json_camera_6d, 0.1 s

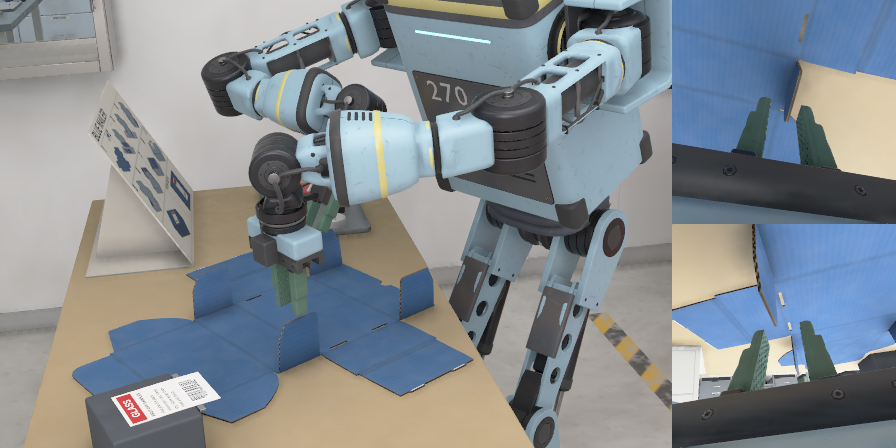R -34 -4 1634, -37 93 -2, 63 24 -74, 32. L -62 109 1348, 7 89 44, 64 30 -71, 27. Base. Camera 1487, -5 -93 -36
{"right": {"position": [-0.034, -0.004, 1.634], "rotation": [0.680, 0.280, 0.677, 0.635, 0.237, -0.735], "gripper": 0.032}, "left": {"position": [-0.062, 0.109, 1.348], "rotation": [0.769, -0.333, 0.546, 0.636, 0.301, -0.711], "gripper": 0.027}, "base": [0.000, 0.000, 0.000]}

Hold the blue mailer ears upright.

{"right": {"position": [-0.018, -0.010, 1.648], "rotation": [0.660, 0.332, 0.674, 0.628, 0.249, -0.737], "gripper": 0.032}, "left": {"position": [-0.064, 0.110, 1.340], "rotation": [0.762, -0.366, 0.534, 0.637, 0.272, -0.721], "gripper": 0.031}, "base": [0.000, 0.000, 0.000]}
